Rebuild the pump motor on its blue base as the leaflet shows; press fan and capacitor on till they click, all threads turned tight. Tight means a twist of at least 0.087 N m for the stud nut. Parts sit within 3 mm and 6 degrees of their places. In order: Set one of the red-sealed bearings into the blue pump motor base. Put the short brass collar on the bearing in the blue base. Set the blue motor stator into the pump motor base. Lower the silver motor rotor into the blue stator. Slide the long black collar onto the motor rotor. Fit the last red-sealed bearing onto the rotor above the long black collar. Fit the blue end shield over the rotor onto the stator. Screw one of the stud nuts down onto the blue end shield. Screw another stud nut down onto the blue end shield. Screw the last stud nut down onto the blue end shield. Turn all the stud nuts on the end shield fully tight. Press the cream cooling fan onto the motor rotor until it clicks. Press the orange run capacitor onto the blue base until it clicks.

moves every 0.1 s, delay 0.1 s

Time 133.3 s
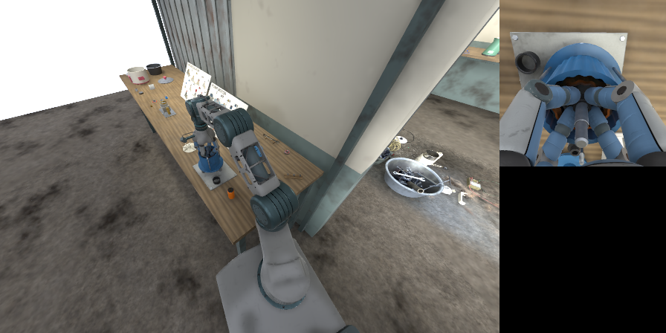C548 R444651411499600500511500599017t500483657i516500657m500519657r480500656e488573355

Rt500506497i490500495m499490495r509500496
Rt500502499i497500499m500497499r503500499
Rt500499500i501500500m500501500r499500500
Rt500497500i503500500m500503500r497500500
Rt500497500i503500500m500503500r497500500
Rr497500500
R500500500
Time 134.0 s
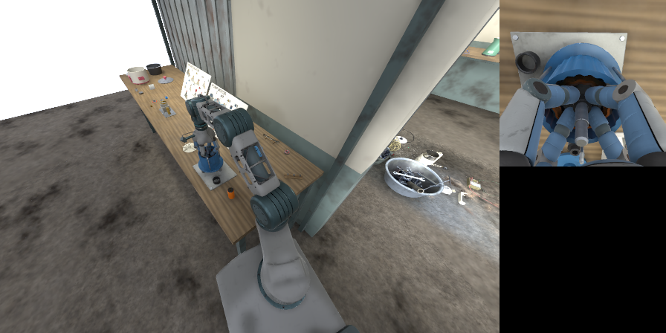C548 R444651411499600500511500599020t500481656i518500657m500520656r479500656e488573355

R500493500t500497501i503500501m500503501r496500501
R500485500t500497501m500504501
R500479500i503500500m500501500
R500477500t500499500i503500500r502500501
